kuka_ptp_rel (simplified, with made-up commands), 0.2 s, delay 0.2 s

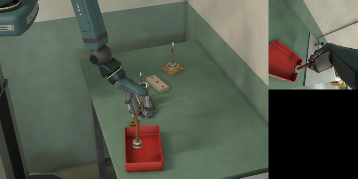R joints 33 59 107 -31 -28, 538 -319 190, 1 -35 -94, 98 -19 8, 2, tips 16 37 124, 24 53 125, 6 55 126. Torso joints 936. Base. Camera 577 -1511 1090, -3 83 -55, 100 1 -4

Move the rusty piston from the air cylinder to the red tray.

PTP_REL {A1 0.07, A2 0.03, A3 -0.03, A4 0.00, A5 -0.05}
GRIP(0.0)
